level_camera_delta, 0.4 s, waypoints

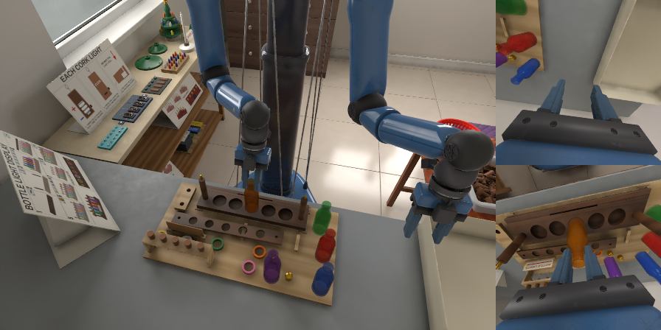R -8 701 563, -7 96 -25, 97 0 -26, 25. L 378 613 343, -5 98 -20, 97 0 -26, 50. Base. Camera 855, -2 74 67, 100 3 0

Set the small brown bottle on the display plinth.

R500509500500500500510 L500500500 B500500500
